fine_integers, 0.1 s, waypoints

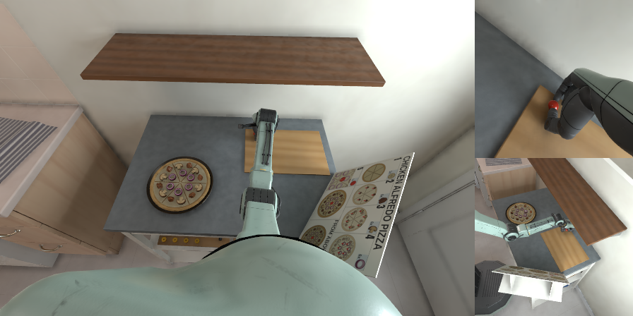R 776 259 5, 3 1 -100, 91 40 3, 9, tips 22 35 128, 24 75 130, 8 52 87, -13 49 77. Base. Head 26 54. Camera 96 32 772, 53 26 -81, 44 -90 0
77589,25879,537,17048,26163,412,922,2207,3520,12818,2371,7456,13022,791,5247,8662,-1310,4889,7741,0,0,0,4548,9374

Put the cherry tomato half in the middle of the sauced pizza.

77622,25906,1611,17044,26163,409,607,2204,3662,12758,2375,7216,12958,792,5245,8145,-1309,4938,7227,105,-6,-4,4495,9368
